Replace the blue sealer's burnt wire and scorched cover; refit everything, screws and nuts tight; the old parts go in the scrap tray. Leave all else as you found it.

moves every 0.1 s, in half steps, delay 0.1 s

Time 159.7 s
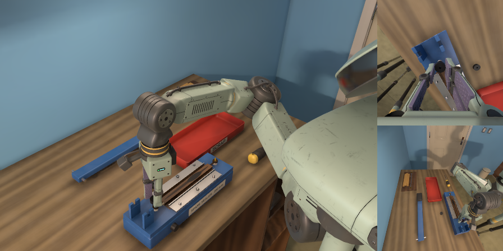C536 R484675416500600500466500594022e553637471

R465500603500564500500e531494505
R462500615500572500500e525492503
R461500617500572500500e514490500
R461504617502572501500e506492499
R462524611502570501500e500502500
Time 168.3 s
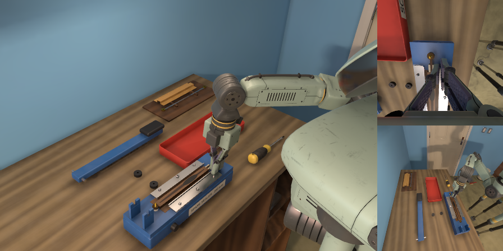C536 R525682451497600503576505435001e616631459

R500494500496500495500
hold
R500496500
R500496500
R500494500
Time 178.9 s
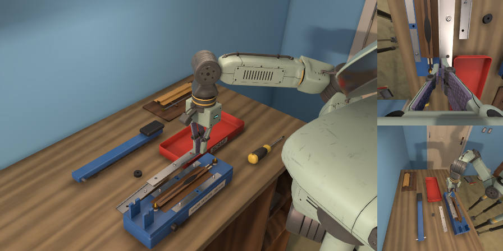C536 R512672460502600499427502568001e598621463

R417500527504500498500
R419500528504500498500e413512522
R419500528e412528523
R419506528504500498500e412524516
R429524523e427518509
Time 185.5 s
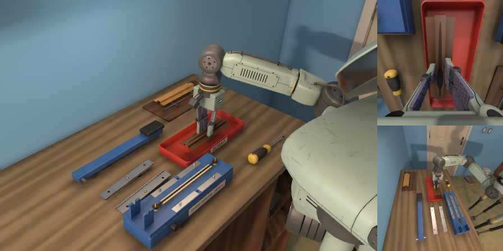C536 R520686498500600500426500567018e604640468

hold
hold
R499516502
R499532502500498500500
R499538502
R498536499500498500500
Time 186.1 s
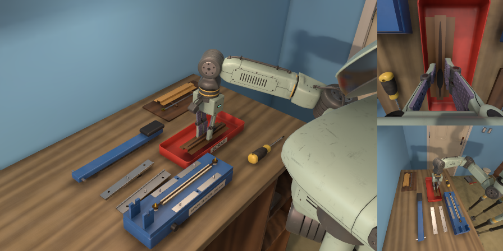C536 R520690498500600500425500566018e605643468

R498534499
R500530500
R500518500e503504500
R500506500e504496498
hold
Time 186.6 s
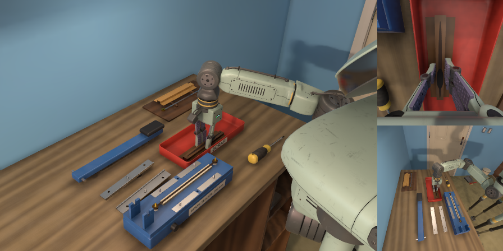C536 R520697498500600500425500566018e605645468

hold
R500500500500500500511
hold
hold
hold
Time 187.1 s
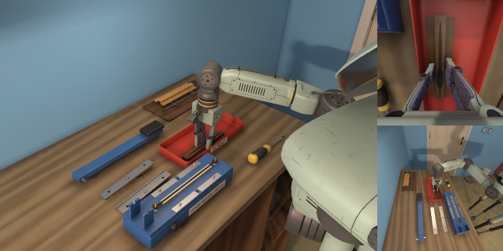C536 R520697498500600500425500566030e605645468

R500494500
R500470500
R500444500
R500426500
R501422498498496499496e492458494
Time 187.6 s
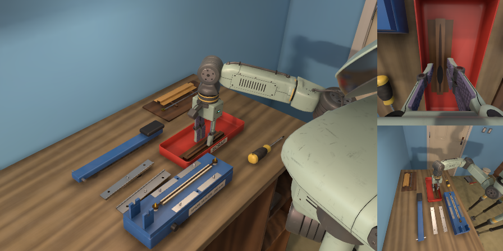C536 R520689498500600500425500566030e604641468

R503426482498480499500
R504436464500458500500e506452485
R507462446500436500500e518462481
R509484435500424500500e521490488
R509498433500418500500e522510494
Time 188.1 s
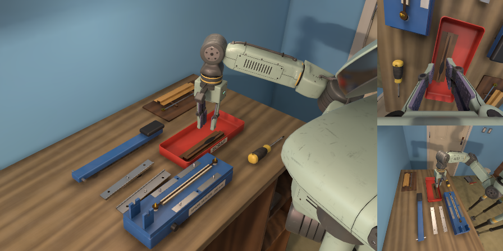C536 R521674489500600500406500535026e607632464

R510500431500416500500e524494487
R511500429498416499500e521492488
R511500427498414499500e516508494
R509502433498420499500e516498492
R508502437498424499500e514492490
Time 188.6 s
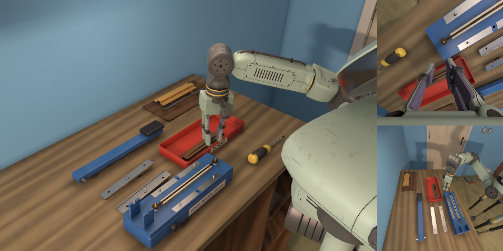C536 R524673470500600501410500457025e612632462

R507506449498440499500e510504497
R504510466498460499500e505516503
R502508484497478500500e502514504
hold
R500500500500500500500
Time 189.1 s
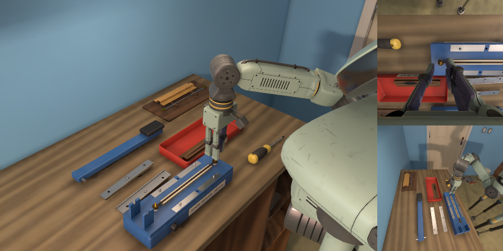C536 R525675460500600500434500425026e614633461

hold
R500504500
R500516500
R500528500
R500534500
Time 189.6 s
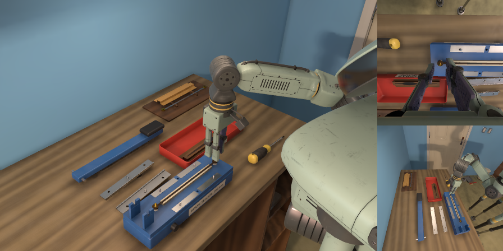C536 R525677460500600500434500425026e614635462

R500530500
R500518500
hold
R500502500500500500474
hold
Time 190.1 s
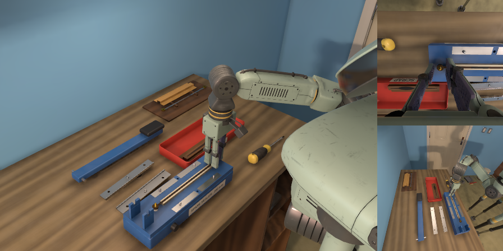C536 R525682460500600500434500425025e614637462

hold
hold
hold
hold
hold
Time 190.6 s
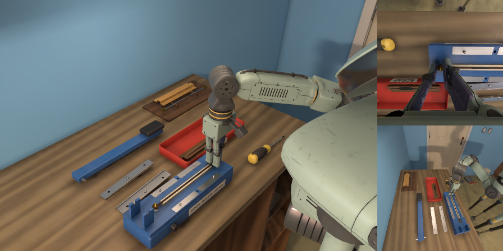C536 R525682460500600500434500425013e614637462

hold
hold
hold
R500488500
R500476500
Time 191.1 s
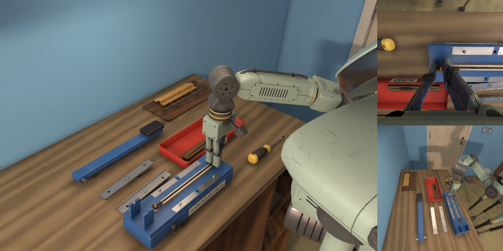C536 R525682460500600500434500425013e614637462

R500470500
R499472504
R501474526e498484496
R504478552e502484494
R509486587e504472488
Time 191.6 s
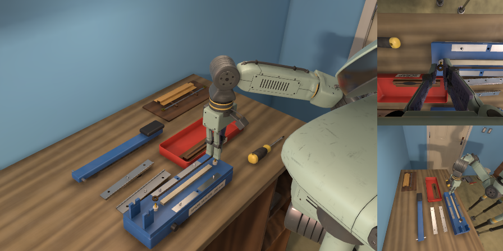C536 R526675464500600500434500425013e614633461

R511496616e496480495
R513500630e488500506
R513502633e476512517
R513502630e469512519
R513500630e463508520
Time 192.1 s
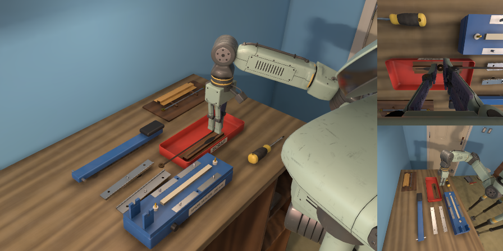C536 R529673495500600499434499425013e609632463

R511500629e456506520
R511504629e443508525
R511526616e447516523
R507546596
R505560558
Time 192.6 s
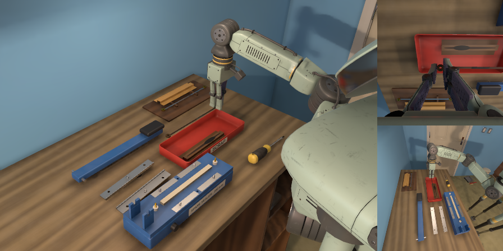C536 R532677528500600499434499425013e595636470

R502558518
R499538502
hold
R498502499
hold
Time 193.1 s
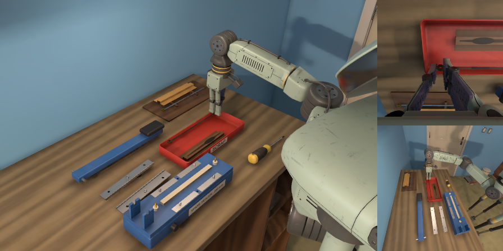C536 R532686533500600500434500425013e596641471

R500502500
R500516500
R500530500
R500538500e503510502
R500536500e503514502
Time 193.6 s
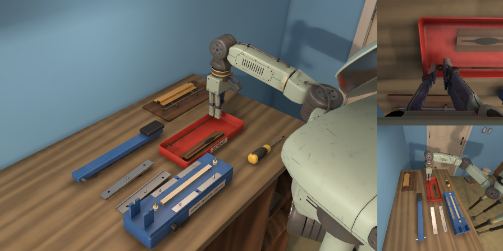C536 R532692533500600500434500425013e597643471

R500534500e503514502
R500532500
R500518500
hold
R500500500
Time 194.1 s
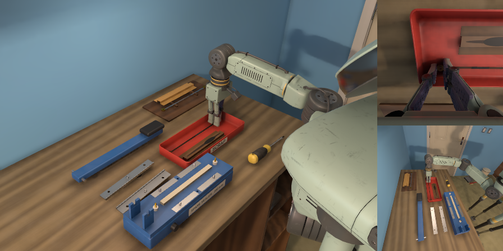C536 R532698533500600500434500425013e597646471

hold
R500500500500500500510
R500500500500500500508
hold
hold
R500496500
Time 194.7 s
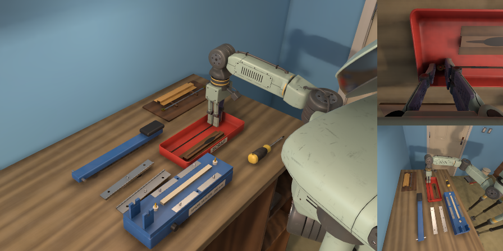C536 R532698533500600500434500425021e597646471

R500474500
R500450500500498500493
R500436500500496500500
R499438502500488500500
R494456505500462500500e483476500
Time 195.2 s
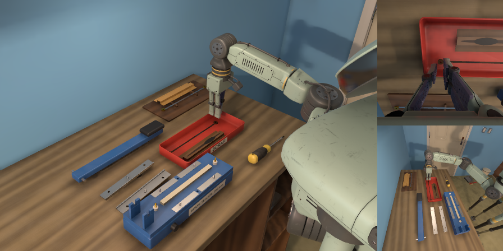C536 R532686533500600500437500422014e596641471

R487480511500436500500e479486502
R485494514500422500500e473496507
R485498514501412498500
R486498512501410498500
R485498514500412500500
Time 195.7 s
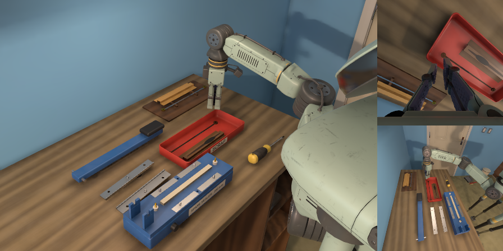C536 R528682536500600500505500400014e589640472

R485500514500412500500e475500504
R485500514500412500500e476496503
R486496512500422500500e476498503
R489498509500436500500e482500502
R495500507502462501500
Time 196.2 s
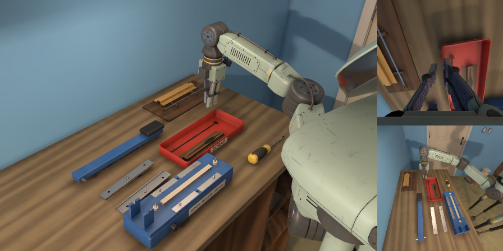C536 R525682540500600500571500429014e582640473

hold
R500500500
hold
hold
hold
R500500497 B501499500
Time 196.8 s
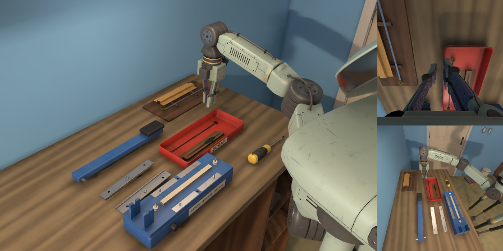C536 R524682540499600500575501434014e583640473

R496500495 B501498500
R497500493 B502497500
R496500492 B502496500
R497500490 B503495500
R495500489 B504495500
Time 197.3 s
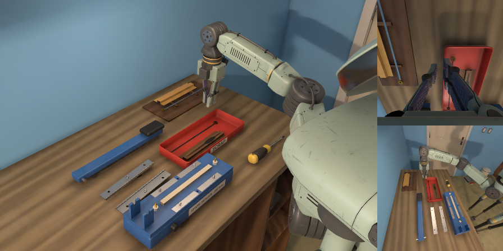C536 R524682540500600500575501434014e585640475

R494500488 B504494500
R493500485 B504493500
R493500483 B505493500
R493500483 B505492500
R488502482 B506491500
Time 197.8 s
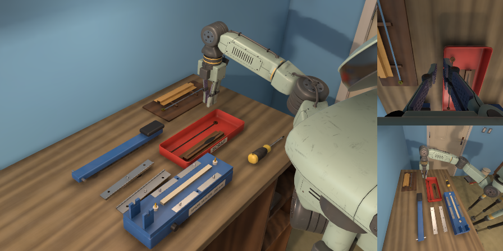C536 R524682540500600501575501434014e589641479

R490500480 B506491500
R491500479 B506490500
R487500476 B507489500
R489500477 B508489500
R489500475 B508489500
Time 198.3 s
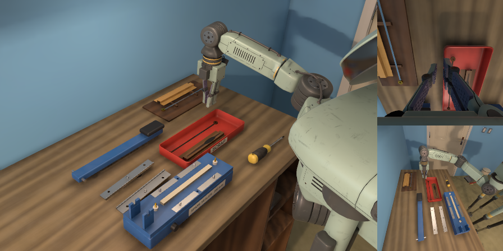C536 R524682540499600501575501434014e593641484

R487500473e503492500 B508488501
R487500473 B508487501
R487500471 B508487500
R487500471 B508487500
R485498470 B509486500
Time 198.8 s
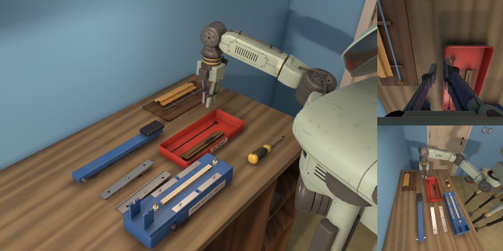C536 R524682539500600501575501434014e598640491

R487500471 B509486500
R487502471 B510486500
R485500470 B510486500
R483500468 B509485500
R485500470e498490499 B509485500
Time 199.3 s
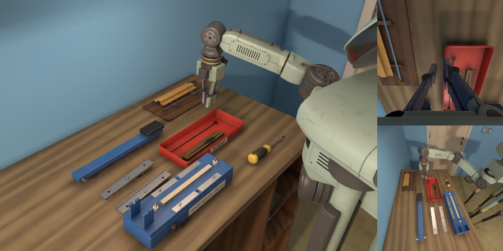C536 R524682540500600501575501434014e603641500

R486498468e501492498 B509485500
R485500470 B510486500
R485502470 B509486501
R483500468 B510486501
R485500470 B509486500
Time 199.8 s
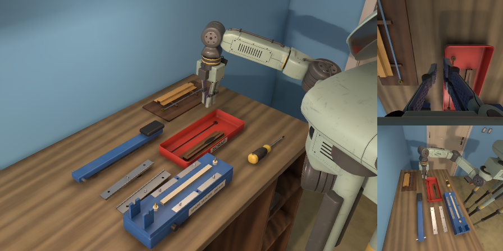C536 R524682539500600500575501434014e606640508

R485500470 B509486500
R487500471 B509486500
R487498471 B509486500
R485500472e493492500 B509487500
R487500473 B508487500
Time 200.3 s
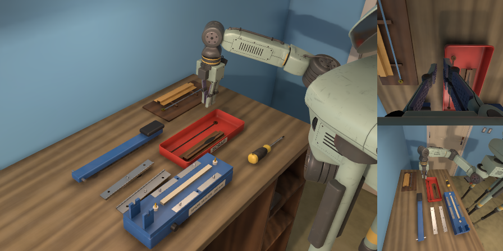C536 R523682539500600501575501434014e609640516

R487500473 B508488500
R487500473 B508488500
R489502475 B507489500
R489500477 B507489500
R489498477 B507489500
